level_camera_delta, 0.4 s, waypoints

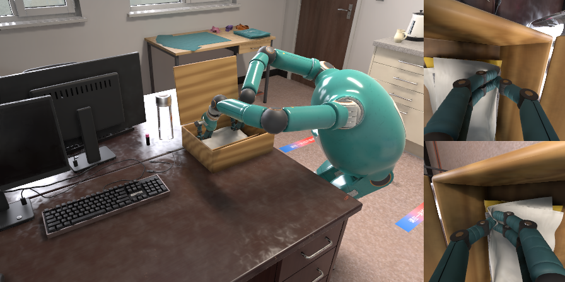R 117 752 1425, -18 87 47, 49 49 -72, 0, tips 0 -5 145, 12 5 146, -12 4 147. L -48 749 1319, -37 86 35, -48 -50 72, 0, tips 0 5 144, 12 -3 146, -12 -5 147. Base. Camera 810, 0 51 86, 100 -1 0

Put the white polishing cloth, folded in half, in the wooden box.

R502500497500500500522t500486501i500514500m500515500 L501500498500500500522t500515501i500484500m500485499 B500500500
